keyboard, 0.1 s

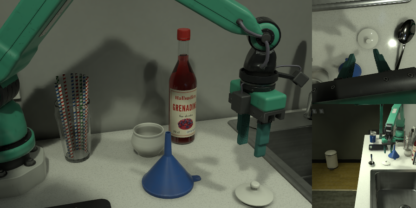R 186 349 643, -1 100 0, 40 0 -92, 45. Camera 468, 0 38 93, 100 1 0

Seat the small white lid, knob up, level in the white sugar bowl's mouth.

> d1 f11 s1
